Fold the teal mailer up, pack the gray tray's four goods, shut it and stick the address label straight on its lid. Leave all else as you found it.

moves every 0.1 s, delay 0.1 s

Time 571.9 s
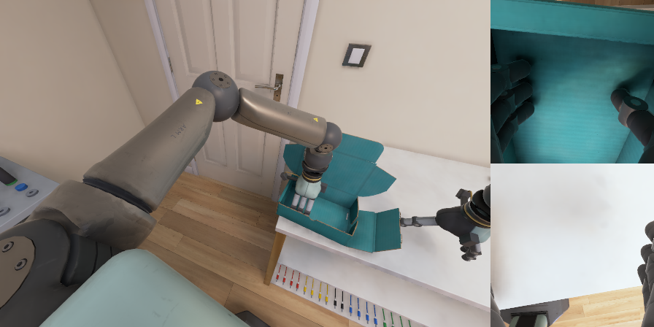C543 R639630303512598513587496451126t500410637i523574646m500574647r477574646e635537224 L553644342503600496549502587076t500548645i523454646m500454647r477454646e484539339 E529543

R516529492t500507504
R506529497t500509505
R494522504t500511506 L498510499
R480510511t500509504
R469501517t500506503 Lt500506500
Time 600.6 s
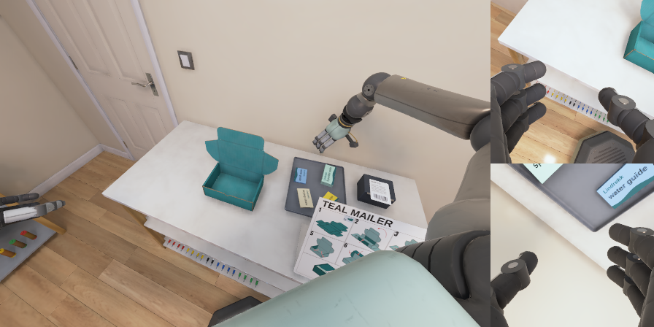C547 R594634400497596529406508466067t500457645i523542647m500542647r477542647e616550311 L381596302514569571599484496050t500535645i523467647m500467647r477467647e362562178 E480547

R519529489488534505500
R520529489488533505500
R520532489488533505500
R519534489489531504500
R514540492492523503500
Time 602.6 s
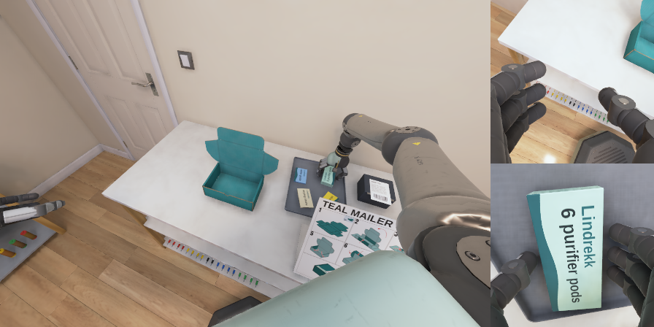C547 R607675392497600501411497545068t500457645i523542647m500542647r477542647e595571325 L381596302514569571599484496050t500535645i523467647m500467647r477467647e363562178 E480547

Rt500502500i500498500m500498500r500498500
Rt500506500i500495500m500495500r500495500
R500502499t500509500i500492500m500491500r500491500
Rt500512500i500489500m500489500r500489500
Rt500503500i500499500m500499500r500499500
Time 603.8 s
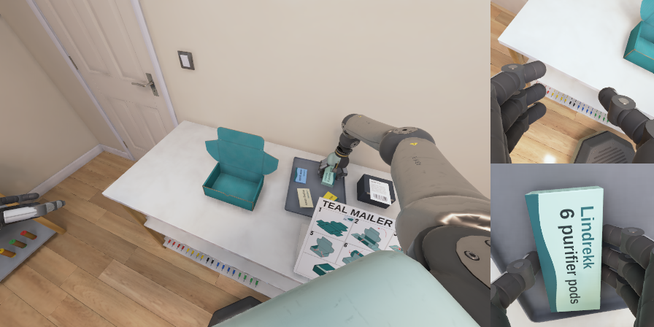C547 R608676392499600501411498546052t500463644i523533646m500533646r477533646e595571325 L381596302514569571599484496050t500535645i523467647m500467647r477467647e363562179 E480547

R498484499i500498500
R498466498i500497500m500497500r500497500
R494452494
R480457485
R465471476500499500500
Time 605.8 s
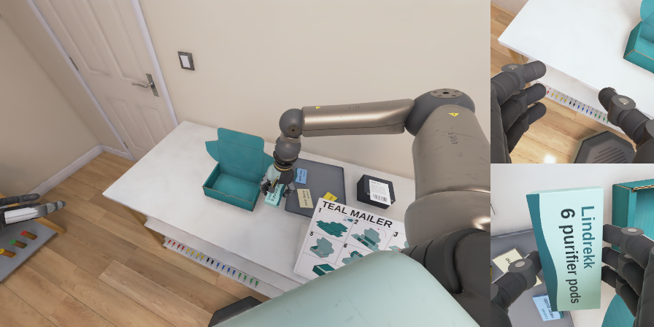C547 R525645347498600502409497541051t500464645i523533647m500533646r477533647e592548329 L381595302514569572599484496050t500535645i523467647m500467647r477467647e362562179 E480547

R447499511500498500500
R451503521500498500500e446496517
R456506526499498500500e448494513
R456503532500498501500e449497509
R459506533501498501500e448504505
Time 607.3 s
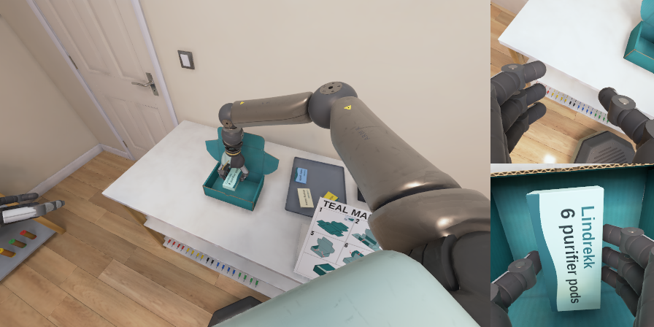C547 R488655372497600502407497536051t500464645i523533647m500533646r477533647e549552338 L381596302514569571599484496050t500535645i523467647m500467647r477467647e363562178 E480547

R502540499
R502543500500499500500
R501536499
R501524499
R501512499
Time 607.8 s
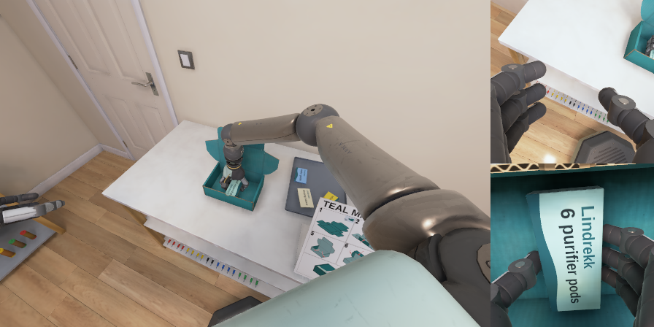C547 R488675372498600501406497535051t500464645i523533647m500533646r477533647e544565336 L381596302514569571599484496050t500535645i523467647m500467647r477467647e363562178 E480547

R502504499
R502502499t500503500i500499500m500499500r500499500
Rt500499500i500499500m500499500r500499500
Ri500501500m500501500r500501500
Rt500499500
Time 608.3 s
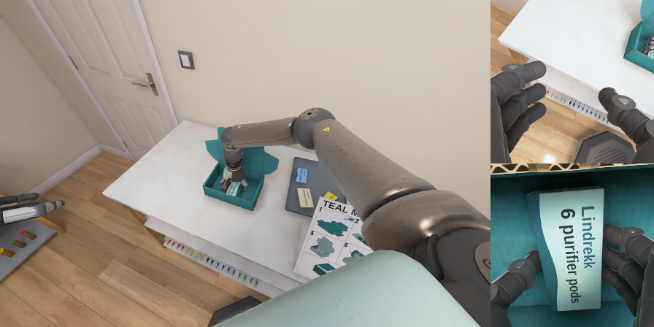C547 R488676373498600501406498535053t500463645i523534647m500534647r477534647e543565336 L381596302514569571599484496050t500535645i523467647m500467647r477467647e363562178 E480547

Rt500499500i500502500m500502500r500502500
Rt500498500i500502500m500502500r500502500
Rt500494500i500505500m500505500r500505500
Rt500493501i500505500m500505500r500505500
Rt500492501
Rt500493501
Rt500493500
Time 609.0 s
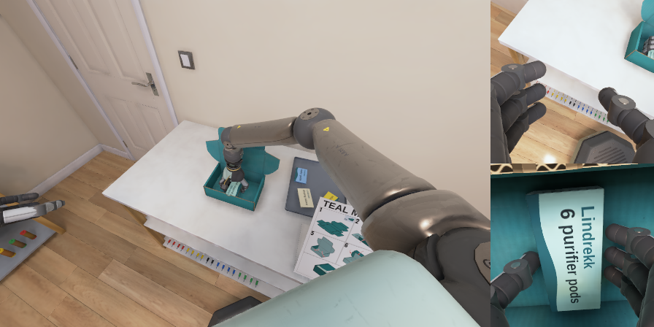C547 R488676373498600501406497535063t500459645i523539647m500539647r477539647e543565336 L381596302514569571599484496050t500535645i523467647m500467647r477467647e363562178 E480547

Rt500494500r500501500
hold
hold
hold
R502478499t500498501e504484503
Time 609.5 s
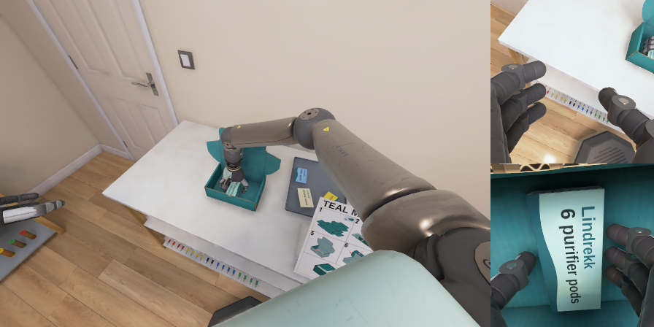C547 R488676373498600501406498535067t500455645i523540647m500540647r477540647e543565336 L381596302514569571599484496050t500535645i523467647m500467647r477467647e363562178 E480547

R502454498t500499501
R500442496t500503500
R502446490t500504500
R511456483500502500500
R525470479499504500500t500501500
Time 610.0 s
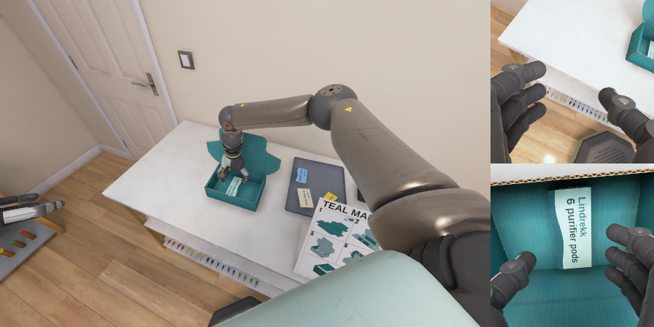C547 R490651369497600502407497536066t500456645i523540647m500540647r477540647e553550338 L381596302514569571599484496050t500535645i523467647m500467647r477467647e363562178 E480547

R541486482499505500500t500501500i500501500m500501500e543488498
R551499486499505500500
R555505488500505500500
R556506488500505500500i500501500m500501500r500501500
R555505489499506500500
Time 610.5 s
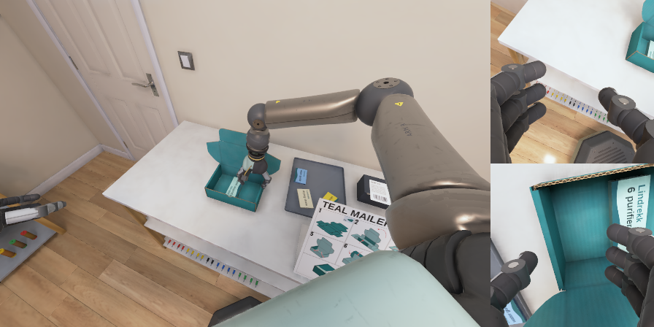C547 R515650360497600502411496545066t500457645i523540647m500540647r477540647e580549334 L381597302514569571599484496050t500535645i523467647m500467647r477467647e363562178 E480547

R555505489499506499500
R556505490500506499500e543499480
R554504492500506500500i500501500m500501500r500501500
R555504493500506500500
R555505495500506500500
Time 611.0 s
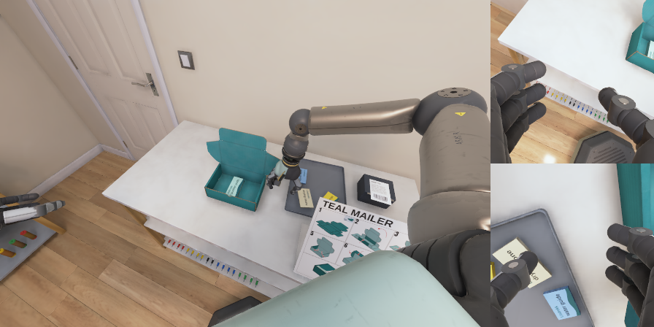C547 R545652356498600502417497555067t500457645i523541647m500541647r477541647e605549321 L381596302514569571599484496050t500535645i523467647m500467647r477467647e363562178 E480547

R555505496500507500500
R556505497500507500500t500499500i500501500m500501500r500501500
R555505498500507500500
R554505498500508500500
R554506498500508500500
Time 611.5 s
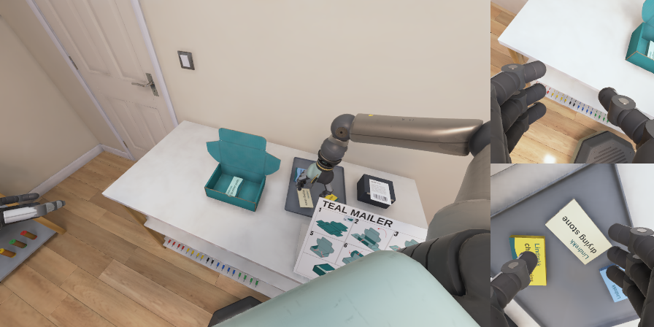C547 R575655354497600502425497566068t500456645i523542647m500542647r477542647e622553304 L380596302514569571599484496050t500535645i523467647m500467647r477467647e362562178 E480547

R551509498500507499500i500501500m500501500r500501500
R540523498500505499500
R526534499500503500500
R512524499
R503508499
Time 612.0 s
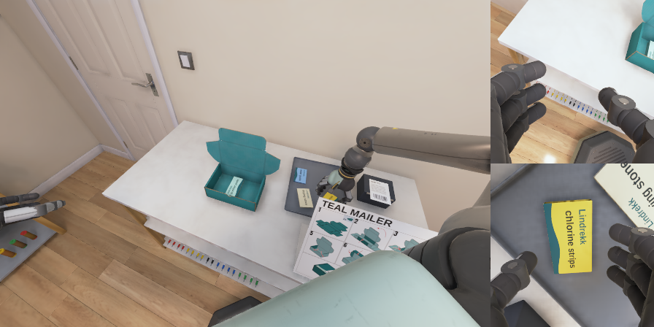C547 R594667354498600502431497572068t500456645i523542647m500542646r477542647e626556298 L380596302514569571599484496050t500535645i523467647m500467647r477467647e362562178 E480547

hold
hold
R500499499
hold
R500505500
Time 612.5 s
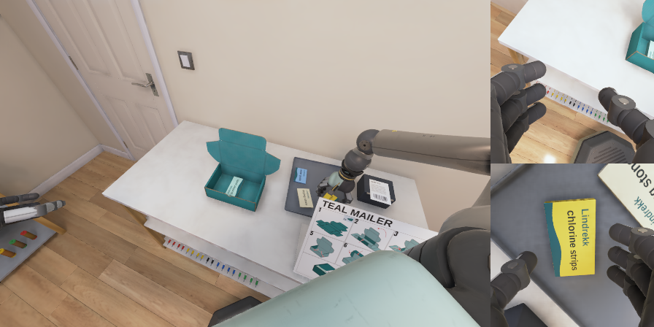C547 R594667354498600502431497572068t500456645i523542647m500542646r477542647e627556298 L380596302514569571599484496050t500535645i523467647m500467647r477467647e362562179 E480547

R500513501500501500500
R501518501500502499500
R500519501
R500515500
R500508499
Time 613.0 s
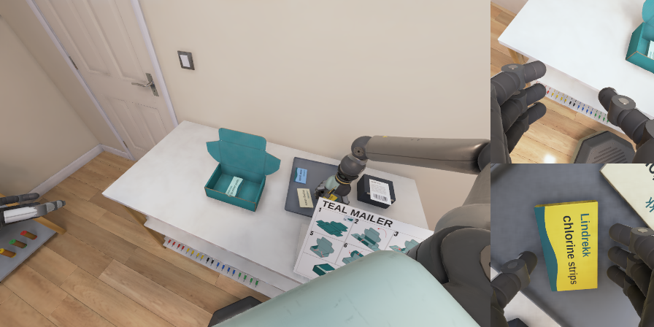C547 R594675355499600502432498573068t500456645i523542647m500542646r477542647e624558302 L380596302514569571599484496050t500535645i523467647m500467647r477467647e362562178 E480547

R500503499
R500503498
Rt500503500i500496500m500496500r500496500
R501502498t500507500i500493500m500493500r500493500
Rt500510500i500490500m500490500r500490500
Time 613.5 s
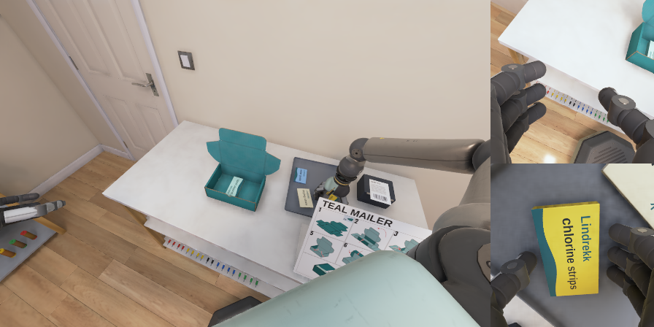C547 R594676355499600502432498573066t500456645i523540647m500540647r477540647e623558303 L381596302514569571599484496050t500535645i523467647m500467647r477467647e362562179 E480547

Rt500505500i500498500m500499500r500499500
Rt500505500i500499500m500499500r500499500
Rt500507500i500498500m500498500r500498500
hold
R499503500
Rt500507500i500498500m500497500r500497500
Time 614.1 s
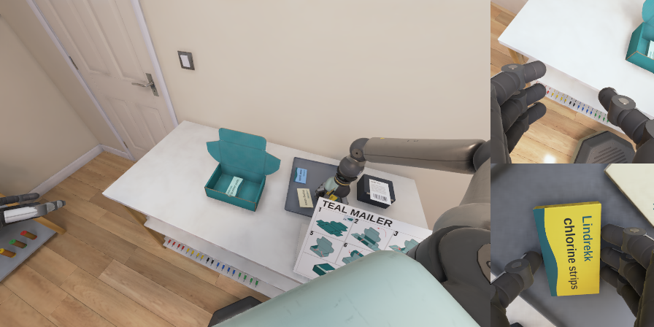C547 R594676355500600502432499573056t500461645i523535647m500534647r477534647e623558303 L380596302514569571599484496050t500535645i523467647m500467647r477467647e362562179 E480547

Rt500507499i500498500
Rt500507499i500498500
Rt500507499i500497499m500498499r500498499
Ri500497500m500498500r500498500
R501496500r500497500
R500490499i500498500m500497500
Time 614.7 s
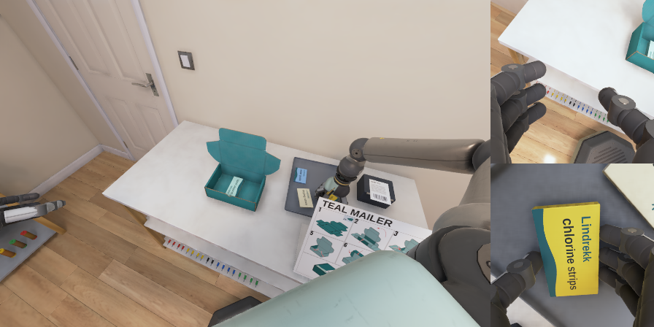C547 R594675355499600502432498573052t500464645i523533647m500533647r477533647e623558303 L380596302514569571599484496050t500535645i523467647m500467647r477467647e362562179 E480547

R500477499
R498461499
R488457499500499501500
R472467498500496500500
R458478499500494500500
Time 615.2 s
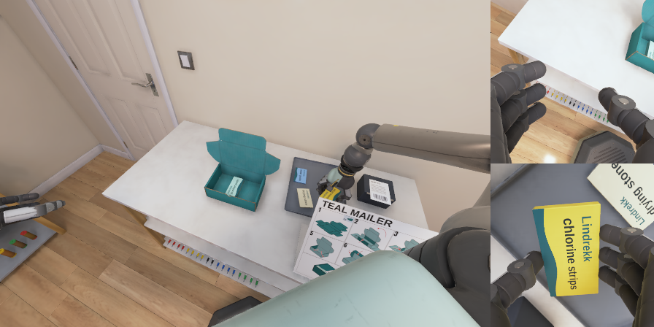C547 R588659355498600502430497571051t500464645i523533647m500533647r477533647e626555299 L380596302514569571599484496050t500535645i523467647m500467647r477467647e362562179 E480547

R451488500500494500500
R449493500500494500500e478496529
R449495499499494500500e474496531
R450494499500493500500e472497531
R449494498500493500500e470498528
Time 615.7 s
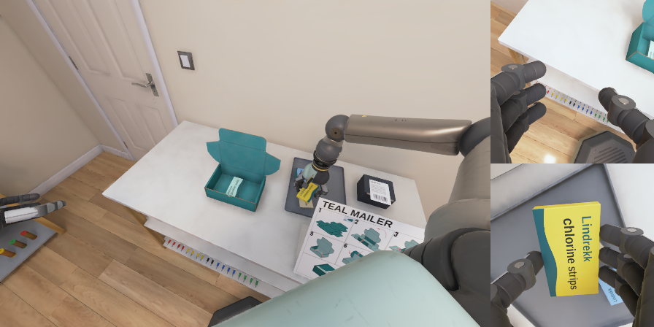C547 R560655355498600502422498562051t500464645i523533647m500533647r477533647e615553313 L381596302514569571599484496050t500535645i523467647m500467647r477467647e362562178 E480547

R450493500500494501500e469497528
R449494502500494501500e465497528
R450495504500493500500
R450496505500493500500
R450496507500493500500
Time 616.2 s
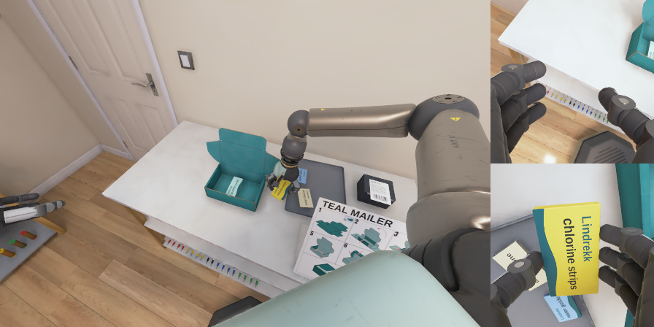C547 R533652357498600501415497552051t500464645i523533647m500533647r477533647e595552327 L381596302514569571599484496050t500535645i523467647m500467647r477467647e363562178 E480547

R450495509500493500500
R451496509500494501500
R451496510501494501500e453496515
R452496511501493500500 Le499498502
R451496512500493500500
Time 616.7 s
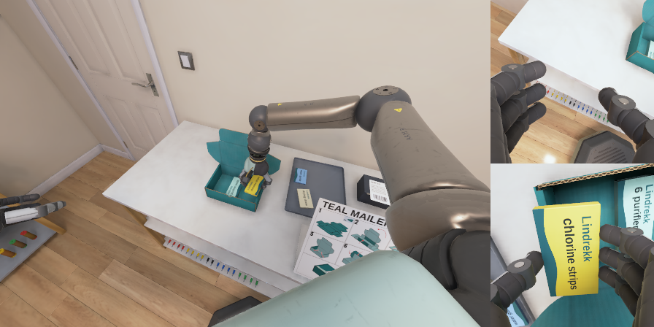C547 R505650363498600501409497541051t500464645i523533647m500533647r477533647e570552336 L381597302514569571599484496050t500535645i523467647m500467647r477467647e363562178 E480547

R458503515500494500500
R470511522501495501500
R484514520
R496507510
hold
